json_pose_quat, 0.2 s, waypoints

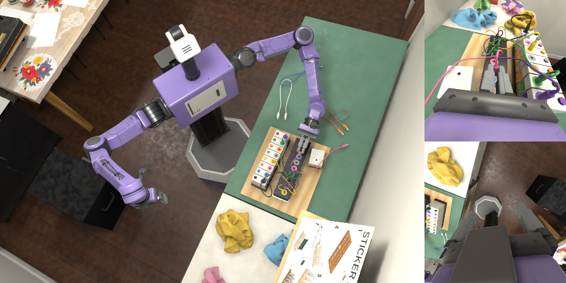R 441 -419 1209, 0 0 -100, -36 -93 0, 94. L 515 255 925, 49 -76 -43, -84 -55 0, 11. Base. Camera 901 -167 2490, -39 6 -92, 51 84 -17
{"right": {"position": [0.441, -0.419, 1.209], "rotation": [0.001, -0.983, 0.183, 0.000], "gripper": 0.094}, "left": {"position": [0.515, 0.255, 0.925], "rotation": [0.256, 0.744, -0.402, 0.469], "gripper": 0.011}, "base": [0.000, 0.000, 0.000]}

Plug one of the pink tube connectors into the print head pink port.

{"left": {"position": [0.503, 0.266, 0.931], "rotation": [0.247, 0.752, -0.396, 0.465], "gripper": 0.000}}
